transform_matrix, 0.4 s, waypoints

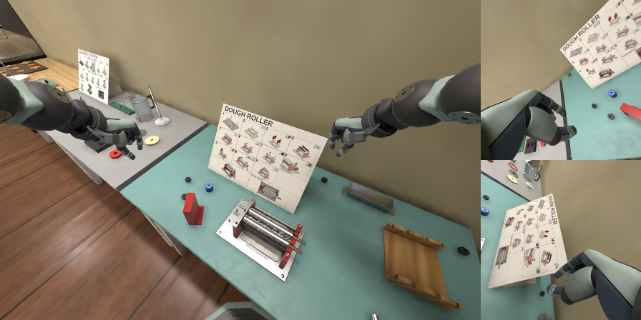R 472 -261 1171, 0 -1 -100, 98 17 0, 7, tips 12 25 104, 13 54 106, 5 36 63, -8 34 55. L 474 260 1173, 0 0 -100, -98 18 0, 12, tips 13 -22 105, 13 -56 105, 5 -37 62, -8 -34 55. Base. Camera 133 -4 1481, 70 -1 -71, -2 -100 0
right matrix: -0.173 0.985 0.000 0.472 0.985 0.173 -0.012 -0.261 -0.012 -0.002 -1.000 1.171; gripper: 0.007; thumb: 0.012 0.025 0.104; index: 0.013 0.054 0.106; middle: 0.005 0.036 0.063; ring: -0.008 0.034 0.055
left matrix: -0.177 -0.984 0.003 0.474 -0.984 0.177 0.004 0.260 -0.004 -0.002 -1.000 1.173; gripper: 0.012; thumb: 0.013 -0.022 0.105; index: 0.013 -0.056 0.105; middle: 0.005 -0.037 0.062; ring: -0.008 -0.034 0.055
base: 0.000 0.000 0.000

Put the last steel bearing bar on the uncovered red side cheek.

right matrix: -0.174 0.985 0.000 0.472 0.985 0.174 -0.014 -0.260 -0.013 -0.003 -1.000 1.171; gripper: 0.008; index: 0.012 0.054 0.106; ring: -0.008 0.033 0.055
left matrix: -0.177 -0.984 0.002 0.475 -0.984 0.177 0.002 0.261 -0.002 -0.002 -1.000 1.172; gripper: 0.013; ring: -0.008 -0.034 0.054
base: 0.000 -0.034 0.064
